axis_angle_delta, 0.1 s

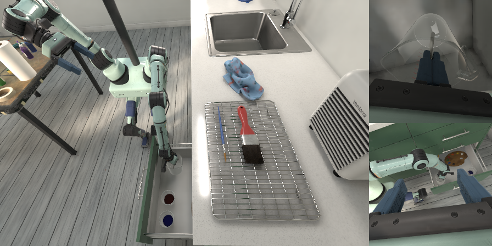R 280 -35 861, 11 74 -66, 99 -14 0, 94. L 367 232 125, -15 9 -98, -50 -87 0, 5. Camera 867 396 1222, -61 -7 -79, -2 100 -7

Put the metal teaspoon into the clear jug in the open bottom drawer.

left position: 0.0 0.0 -2.8; rotation: -0.03 -0.99 -0.10 0.3; gripper: 0.6
